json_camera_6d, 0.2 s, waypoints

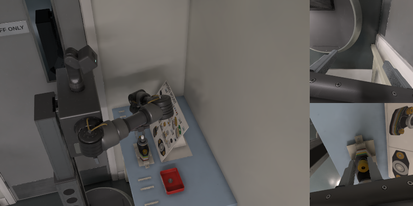R -86 197 1893, 3 78 63, 97 -18 18, 29. L -393 366 2237, 10 71 69, -5 -69 72, 110. Camera 2381, -1 -73 -68
{"right": {"position": [-0.086, 0.197, 1.893], "rotation": [-0.254, -0.605, 0.754, 0.967, -0.182, 0.180], "gripper": 0.029}, "left": {"position": [-0.393, 0.366, 2.237], "rotation": [-0.994, 0.103, 0.036, -0.046, -0.694, 0.718], "gripper": 0.110}}

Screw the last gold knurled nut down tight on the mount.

{"right": {"position": [-0.078, 0.212, 1.877], "rotation": [-0.254, -0.604, 0.756, 0.967, -0.181, 0.181], "gripper": 0.029}, "left": {"position": [-0.393, 0.366, 2.237], "rotation": [-0.994, 0.102, 0.037, -0.045, -0.695, 0.718], "gripper": 0.110}}
